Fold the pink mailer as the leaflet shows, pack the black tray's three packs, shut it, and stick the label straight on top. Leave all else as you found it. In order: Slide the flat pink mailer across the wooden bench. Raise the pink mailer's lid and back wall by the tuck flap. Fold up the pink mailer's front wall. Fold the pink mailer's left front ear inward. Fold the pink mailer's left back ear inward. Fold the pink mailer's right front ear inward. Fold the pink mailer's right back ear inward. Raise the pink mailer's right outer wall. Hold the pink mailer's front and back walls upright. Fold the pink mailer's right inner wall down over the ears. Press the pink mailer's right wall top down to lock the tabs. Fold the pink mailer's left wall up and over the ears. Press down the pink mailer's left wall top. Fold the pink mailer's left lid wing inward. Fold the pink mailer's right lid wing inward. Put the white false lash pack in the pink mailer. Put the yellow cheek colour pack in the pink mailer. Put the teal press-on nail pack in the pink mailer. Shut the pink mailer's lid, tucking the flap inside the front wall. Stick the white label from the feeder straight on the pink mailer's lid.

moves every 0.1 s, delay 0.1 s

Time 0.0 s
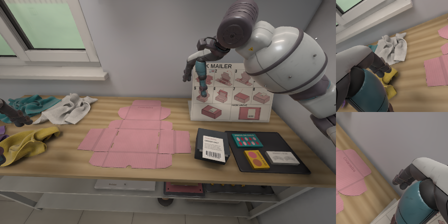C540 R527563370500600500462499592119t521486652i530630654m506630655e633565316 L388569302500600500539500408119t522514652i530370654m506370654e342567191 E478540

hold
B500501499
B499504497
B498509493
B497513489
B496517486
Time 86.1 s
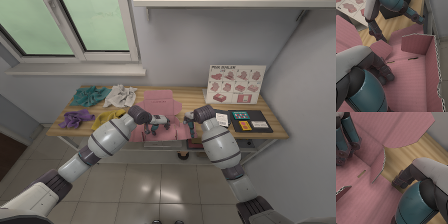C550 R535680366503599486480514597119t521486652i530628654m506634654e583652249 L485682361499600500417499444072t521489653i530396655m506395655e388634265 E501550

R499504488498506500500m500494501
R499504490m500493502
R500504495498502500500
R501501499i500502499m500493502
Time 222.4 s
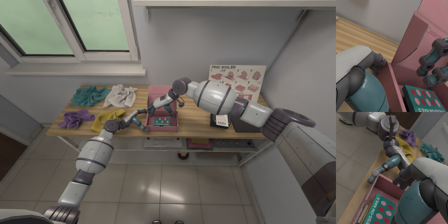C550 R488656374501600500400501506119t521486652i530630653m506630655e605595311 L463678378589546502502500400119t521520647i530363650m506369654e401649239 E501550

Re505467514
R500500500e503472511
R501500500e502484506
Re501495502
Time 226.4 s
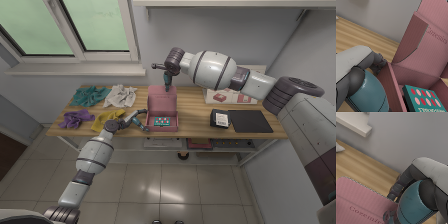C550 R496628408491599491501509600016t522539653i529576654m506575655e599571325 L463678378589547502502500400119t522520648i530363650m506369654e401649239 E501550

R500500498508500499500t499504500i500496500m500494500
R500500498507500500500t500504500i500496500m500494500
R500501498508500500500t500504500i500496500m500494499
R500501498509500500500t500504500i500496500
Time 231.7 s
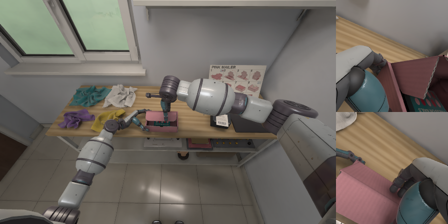C550 R495646370499598479501521598073t521510653i530604655m506605655e604588316 L463678378589546502502500400119t521520647i530363650m506369654e401649239 E501550

R500519510510500500500
R500512509506500500500
Rt501503500
hold
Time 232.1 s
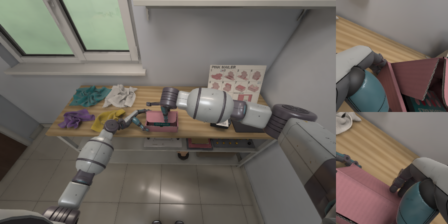C550 R495652373499600492501508600075t521509653i530604655m506605654e605591313 L463678378589546502502500400119t521520647i530363650m506369654e401649238 E501550

Rt501504501m500500501
R501502501t501502501i500498500m500499501
R501504500504500500500t501501500i500495500m500495500
R500506498507500500500t500499500
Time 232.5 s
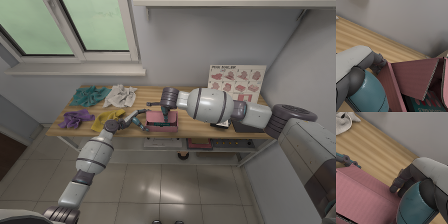C550 R495652374499600493501507600074t521509654i530603655m506604655e605591313 L463678378589546502502500400119t521520647i530363650m506369654e401649239 E501550

R499506496510500499500i500495500m500495500
R499504495511500499500t500502500i500499500m500501500
R500504495512500500500t500508500i500497500m500499500
R500504495513500500500e504507493
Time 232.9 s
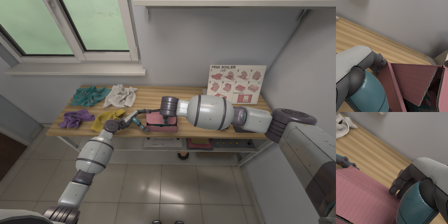C550 R495654373500600506501494600072t521507653i530599655m506600654e606594311 L463678378589546502502500400119t521520647i530363650m506369654e401649239 E501550

R500504495514500500500t501508500i500497500m500498500
R500504495515500500500t501507500i500497500m500497500
R500505494514500500500t501507500i500497500m500497500
R499506494513500499500t501507500i500497500m500497500
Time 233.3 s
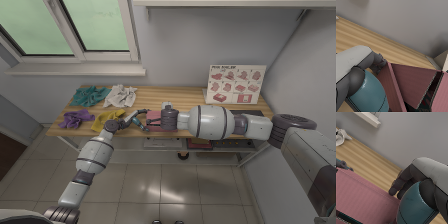C550 R495655371500597526501474597063t521513653i530595655m506598654e608597308 L463678379589546502502500400119t521520647i530363650m506369654e401649239 E501550

R499506497510500499500t500507500i500496500m500497500
R499508499506500500500t501506500m500496500e499505497
R500507501t501506500i500496500 Lt499492502
R500507501499500500500t501507500m500497500
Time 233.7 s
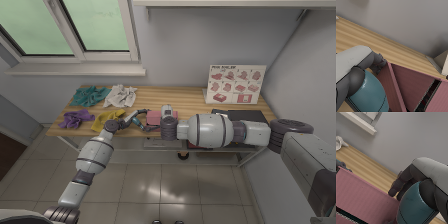C550 R495658370500593536501464593056t521516653i530592655m506594654e608601305 L463678379589546502502500400119t521520647i530363650m506369654e401649239 E501550

R500507501495500500500
R500506501493500500500
R500505499493500500500
R500506496492500500500
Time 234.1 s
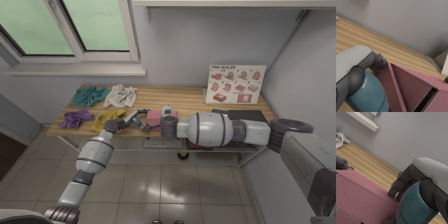C550 R495659370500595531501469595053t521518653i530590655m506593654e608601306 L463678379589546502502500400119t521520647i530363650m506369654e401649239 E501550

R500507495491500500500t500503500
R501508494490500500500t500500499m500497500
R501509494t500498500i500498500e500498502
Rt500499500i500501500m500498500
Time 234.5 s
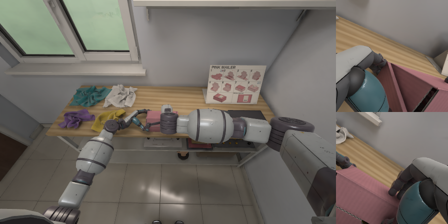C550 R495658369500597523502477597055t521521653i530595655m506598655e608600307 L463678379589546502502500400119t521520647i530363650m506369654e401649239 E501550

Ri500500499m500496499
Rm500494500
Rm500492500
Ri500496500m500491500
R500501501500500500500m500490500 L500501501
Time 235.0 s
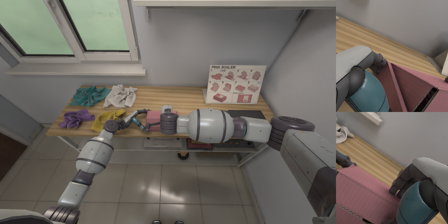C550 R495658368501597523501477597058t521520653i530598654m506601654e608599307 L463678379589546502502500400119t522520647i530363650m506369654e401649239 E501550

Ri500495500m500489500
Rm500490499
Rt500503500i500499500m500492499
Rt500505500i500501500
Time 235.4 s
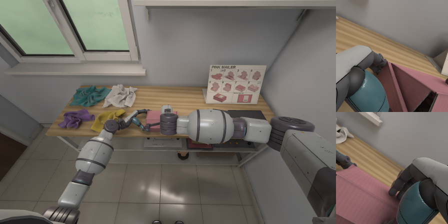C550 R495658368501597524501476597057t521517653i530594654m506595655e608599307 L463678378588547502502500400119t522520647i530363650m507369654e401649239 E501550

Rm500493498
Rt500506499m500494498
R500503499498500500500t500507499
R501507498496501501500
R501509498495501501500t501506500m500496499
